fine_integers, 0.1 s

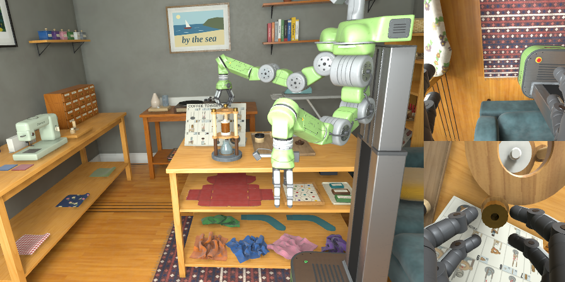R 606 -492 311, 0 1 -100, 88 48 0, 34, tips 18 -25 147, 18 25 147, -18 24 146, -18 -24 147. L 326 475 218, 1 0 -100, 0 -100 0, 126, tips 18 74 147, 18 -74 147, -18 -74 147, -18 74 147. Base. Camera 394 1386 685, 15 -94 -31, -99 -14 -5
60561,-49171,31095,-16007,-27017,-80,3431,1827,-2534,14706,1842,2497,14688,-1842,2401,14625,-1842,-2431,14657,32558,47523,21845,-31377,-11,-90,12610,1844,7400,14658,1842,-7408,14653,-1842,-7408,14653,-1842,7407,14654,0,0,0

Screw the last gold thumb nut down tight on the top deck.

61261,-48574,31117,-8616,-30229,-70,3431,1827,-2515,14703,1842,2561,14684,-1842,2448,14622,-1842,-2463,14665,32558,47520,21838,-31378,-9,-86,12610,1844,7400,14658,1842,-7408,14653,-1842,-7409,14653,-1842,7407,14654,1,0,1
